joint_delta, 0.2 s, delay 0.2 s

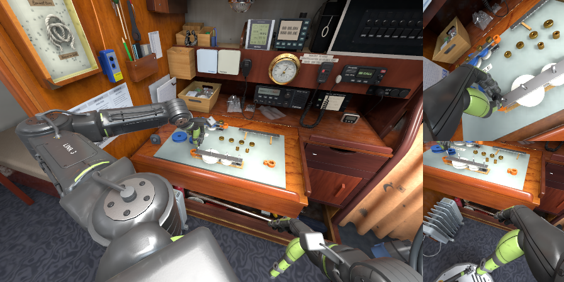R joints 24 -6 -44 119 -146 101 -145, 281 141 64, -42 30 -86, 73 67 -12, 96, tips 15 -12 123, 21 106 124, 4 106 125, -13 107 122, -28 104 102. L joints 90 117 -95 120 58 -61 53, 292 576 86, 0 0 -100, -74 -67 0, 10, tips 15 -34 124, 24 -59 125, 6 -60 125, -10 -43 55, -22 -42 51. Torso joints 349. Base. Head 59 38. Camera 63 78 530, 40 67 -62, 86 -51 0

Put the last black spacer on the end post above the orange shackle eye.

L497498490498492510507490t500489497i499504499m500507497r500500500l500500500 B500500500
